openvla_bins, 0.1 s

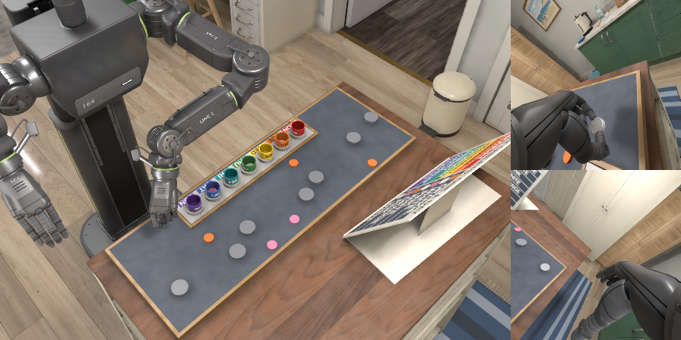R -386 92 963, 3 62 78, 67 57 -48, 81, tips 13 -10 103, 18 89 104, 3 90 105, -11 90 102, -24 88 86. L -224 119 1255, 3 63 77, 11 -77 63, 11, tips 14 -22 90, 14 -55 92, 5 -37 56, -8 -33 51, -18 -33 46. Camera 1106, -3 -63 -78

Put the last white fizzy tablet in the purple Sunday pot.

128 128 128 128 128 128 255 128 128 128 128 128 128 128 128 128 128 128 128 128 128 128 139 121 133 128 128 128 26 128 128 128 128 128 128 128 128 128 128 128 128 128 128 128
